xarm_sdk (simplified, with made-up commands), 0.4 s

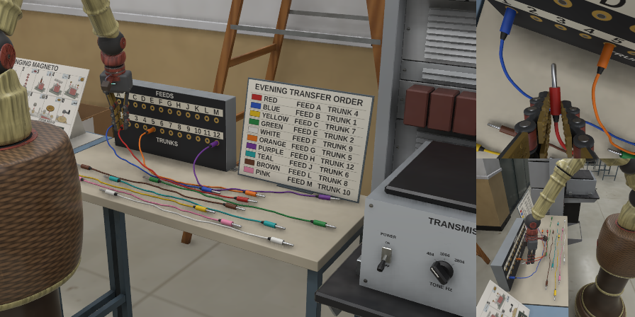R 623 292 140, 12 8 -99, 51 -86 -1, 13. Base. Camera -649 -1320 803, 70 61 -36, 65 -76 -1
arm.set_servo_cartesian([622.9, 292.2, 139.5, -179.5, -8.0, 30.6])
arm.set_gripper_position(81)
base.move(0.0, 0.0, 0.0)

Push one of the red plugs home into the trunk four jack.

arm.set_servo_cartesian([645.6, 291.3, 128.9, -180.1, -8.1, 10.1])
arm.set_gripper_position(0)
base.move(0.2, 0.0, 0.0)
